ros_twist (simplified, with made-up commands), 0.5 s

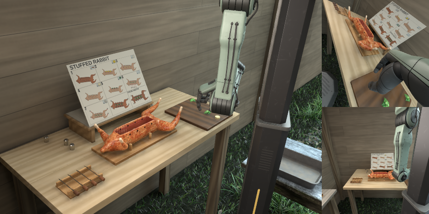R 189 -280 109, 2 1 -100, 98 22 2, 20, tips 19 29 149, 20 84 150, 8 53 90, -14 48 79. Base. Camera -15 1236 839, 25 -86 -44, -95 -30 4

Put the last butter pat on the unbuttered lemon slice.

twist: {linear: {x: -0.098, y: -0.165, z: -0.037}, angular: {x: 0.00, y: 0.00, z: -0.20}}
gripper: {position: 0.021}
thumb: {thumb_x: 0.000, thumb_y: 0.000, thumb_z: 0.000}
index: {index_x: 0.000, index_y: 0.000, index_z: 0.000}
middle: {middle_x: 0.000, middle_y: 0.000, middle_z: 0.000}
ring: {ring_x: 0.000, ring_y: 0.000, ring_z: 0.000}
cmd_vel: {linear: {x: 0.000, y: 0.000}, angular: {z: 0.000}}
